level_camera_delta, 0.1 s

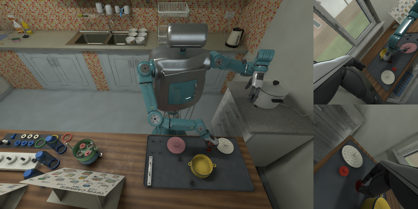R 364 926 431, -1 98 -18, 94 -5 -33, 1, tips 15 34 124, 16 57 125, 7 44 65. L 552 590 618, 0 100 0, 24 0 97, 96, tips 15 12 123, 21 -106 124, 4 -106 125. Base. Camera 991, 0 74 67, 100 0 0

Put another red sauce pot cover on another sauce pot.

R446491503501508501499t501506498i501493498m500501499 L500500500500500500500 B500500500
